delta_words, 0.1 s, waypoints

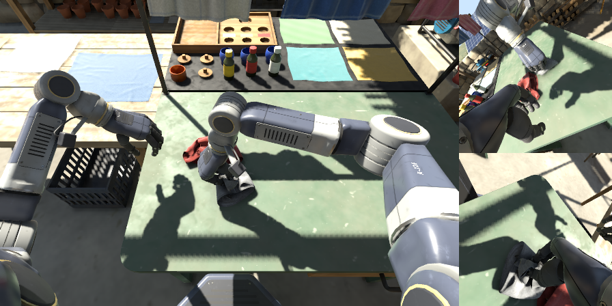R -9 559 303, 43 90 11, -87 44 -22, 0, tips 16 38 125, 23 54 127, 4 52 126, -12 47 122, -27 49 110. L -231 508 361, 1 100 0, -100 1 -9, 31, tips 15 -24 124, 21 -70 125, 4 -70 125, -13 -70 122, -28 -72 109. Base. Head 0 55. Camera 1402, 0 82 57, 100 0 0

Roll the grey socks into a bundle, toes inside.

R left 5 down 5 near 1 tipleft 1t504536481i496478489m501489494r500500500l499501500 L right 0 open 1t500500500i500500500m500500500r500500500l500500501 B499500500 E497497
